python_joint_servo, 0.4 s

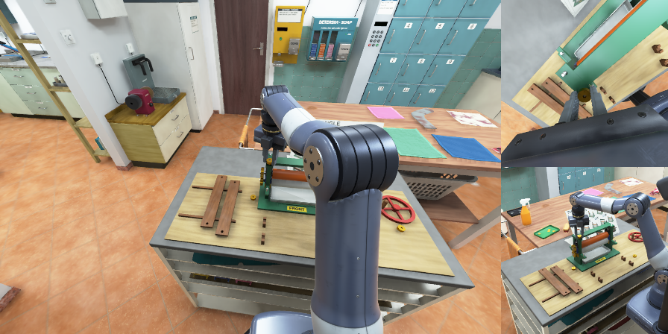R joints -18 37 55 0 88 -136, 562 168 228, 0 0 -100, -43 -90 1, 24. Torso joints 488. Base. Camera 25 165 662, 75 10 -66, 14 -99 0
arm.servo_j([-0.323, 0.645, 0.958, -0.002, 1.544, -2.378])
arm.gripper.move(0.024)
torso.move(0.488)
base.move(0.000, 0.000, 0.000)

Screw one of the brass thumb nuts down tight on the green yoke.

arm.servo_j([-0.322, 0.646, 0.956, 0.002, 1.545, -1.481])
arm.gripper.move(0.014)
